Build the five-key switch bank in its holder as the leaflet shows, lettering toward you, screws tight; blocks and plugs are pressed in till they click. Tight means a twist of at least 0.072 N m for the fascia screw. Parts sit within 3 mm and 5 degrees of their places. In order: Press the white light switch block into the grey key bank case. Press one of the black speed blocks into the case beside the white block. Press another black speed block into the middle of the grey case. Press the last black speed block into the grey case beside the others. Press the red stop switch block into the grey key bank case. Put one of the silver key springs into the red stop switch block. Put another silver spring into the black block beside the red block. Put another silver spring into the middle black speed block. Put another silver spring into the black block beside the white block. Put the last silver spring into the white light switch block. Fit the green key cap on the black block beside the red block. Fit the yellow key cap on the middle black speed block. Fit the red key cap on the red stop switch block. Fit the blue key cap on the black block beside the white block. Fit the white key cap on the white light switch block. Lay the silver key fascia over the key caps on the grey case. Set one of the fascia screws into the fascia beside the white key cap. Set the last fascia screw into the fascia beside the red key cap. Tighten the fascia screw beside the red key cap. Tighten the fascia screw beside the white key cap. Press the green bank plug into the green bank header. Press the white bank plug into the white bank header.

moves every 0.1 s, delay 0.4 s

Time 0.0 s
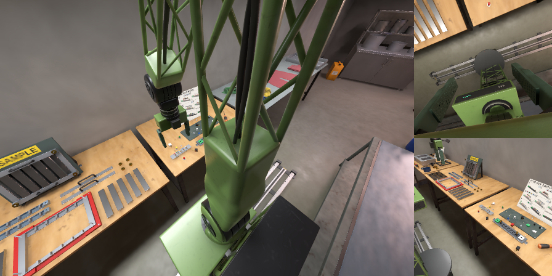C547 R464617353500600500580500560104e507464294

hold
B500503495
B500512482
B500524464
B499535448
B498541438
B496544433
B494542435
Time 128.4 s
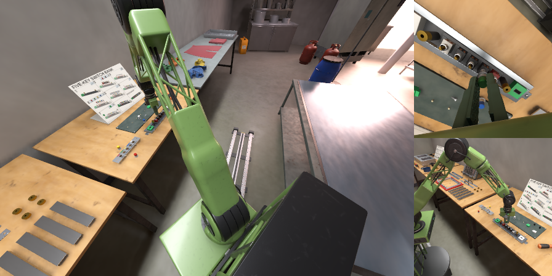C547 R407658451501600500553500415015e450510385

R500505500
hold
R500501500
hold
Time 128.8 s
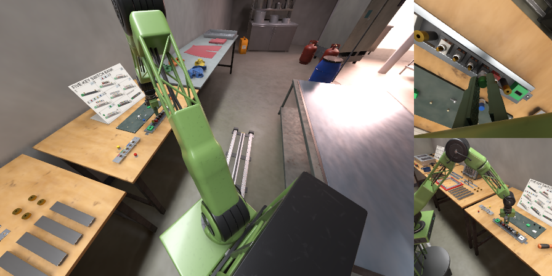C547 R407661451500600499553500415015e449511386

hold
R500500500500500500511
hold
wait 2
R500497500
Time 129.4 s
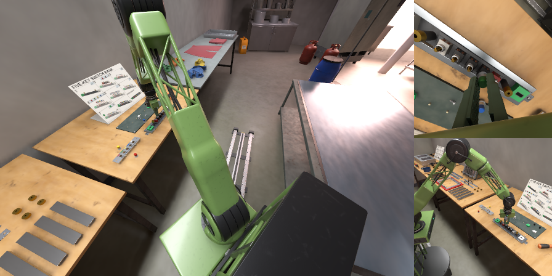C547 R407661451500600500553500415015e449512386

R500493499
R495489495500498500500
R487487487500495500500
R477490477500492500500
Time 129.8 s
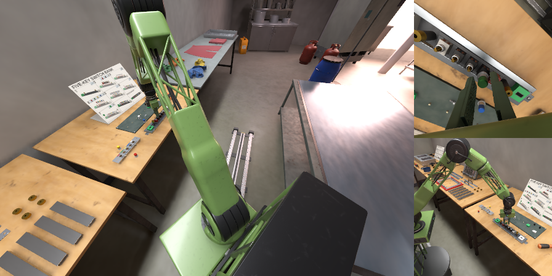C547 R407661451500600500553500415026e449512386

R469498466500490500500
R464505460500488500500
R463506457500486500500
R464505456500486500500
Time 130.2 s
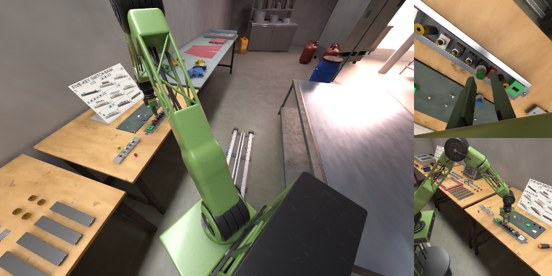C547 R405657448500600500556500417026e449509383

R466506454500486500500
R468507453500486500500
R470507452500486500500
R471507452500486500500
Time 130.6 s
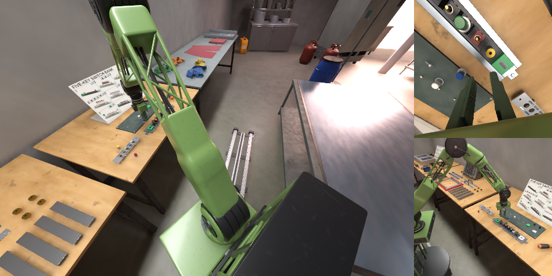C547 R391658432500600500570500428026e440508374

R473506451500486500500
R475508451499486500500
R477509452499487501500
R482509460499489501500
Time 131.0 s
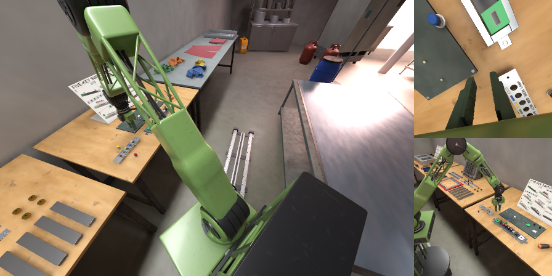C547 R377661412500600500583500444026e429507363

R489506471500492500500
R494503484500496500500
hold
R500500499
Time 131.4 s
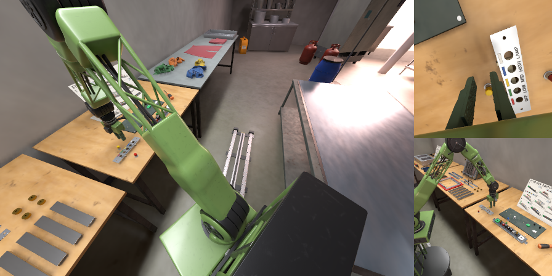C547 R366664392500600500593500462026e421507352

hold
hold
R500504500
R500508500
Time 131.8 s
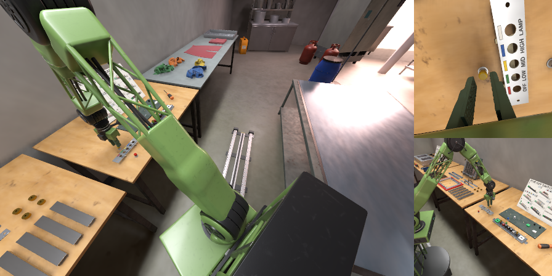C547 R362666383500600500595500469026e417507348

R499512500
R499514500
R500512500
R500507500
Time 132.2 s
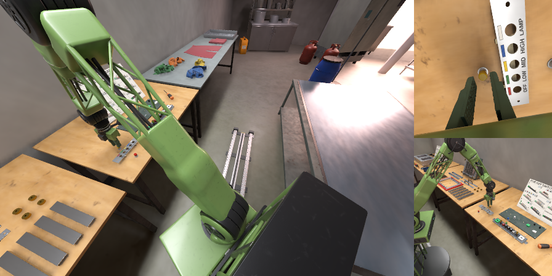C547 R362667383500600500595500469026e417507348

R500502500500499500500
hold
hold
hold
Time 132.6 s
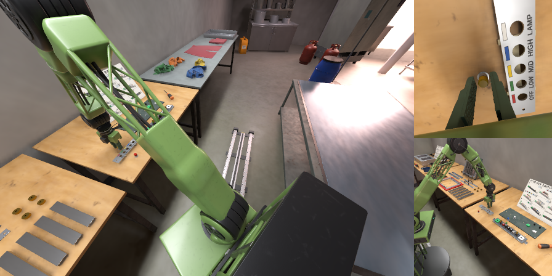C547 R362672383500600500595500469026e414510350

R500500500500500500483
hold
hold
hold
hold
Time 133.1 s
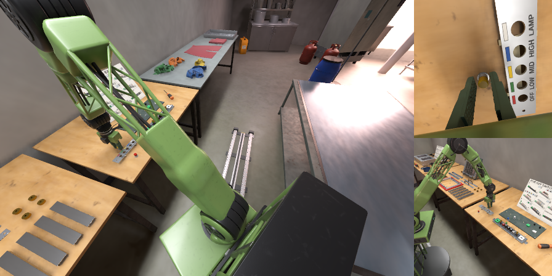C547 R362672383500600500595500470026e414511350

hold
hold
hold
hold
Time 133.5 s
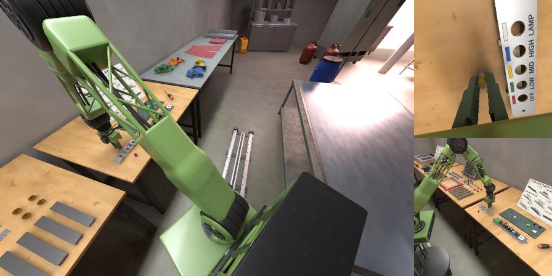C547 R362672383500600500595500470015e414511350

hold
R501497501
R502493503500501500500
R506486510500502500500
R512479519500503500500
R519477529500504500500
R525480539500505500500
R528486545500506500500
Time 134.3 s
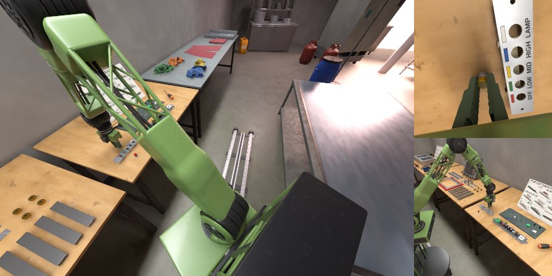C547 R363670384500600500595500469015e415510350

R530489547500506500500
R530491547500506499500
R531492547500507499500
R530492547500507500500
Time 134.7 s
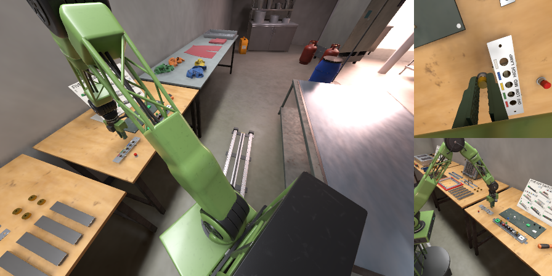C547 R372661398500600500593500463015e424505354

R530492548501507500500
R530492548501506500500
R530492547500506500500
R531493547500507500500
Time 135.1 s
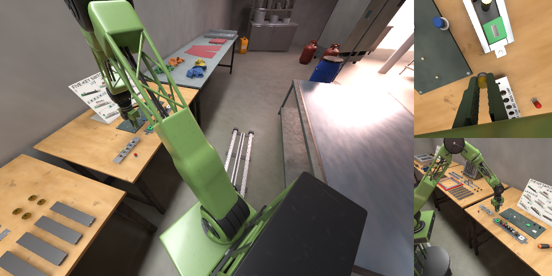C547 R385658418500600499589500454015e434505365

R530496547501507499500
R527501543501506499500
R522509536500505500500
R516514524500503500500
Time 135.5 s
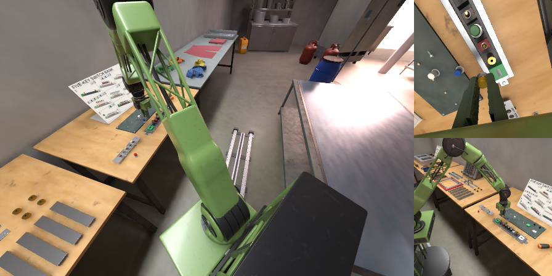C547 R399654441499600499583500444015e446506377

R508514513
R503508504501501500500
hold
R500501500
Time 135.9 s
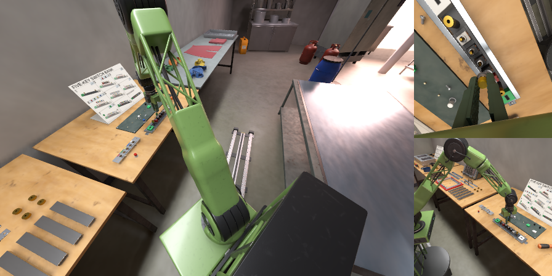C547 R408656455500600499579500439015e451510385

hold
hold
R500501500
R500502500
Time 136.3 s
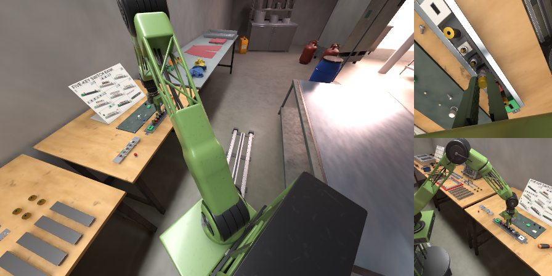C547 R410659457500600500578500438015e451512388

R500505500
R499507500
R499507500
R500504500
hold
R500500500
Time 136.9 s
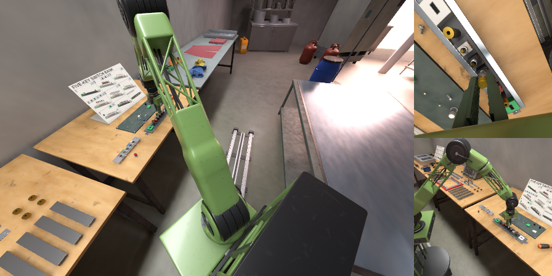C547 R410660458500600500578500438015e451513389

hold
hold
R500500500500500500511
hold
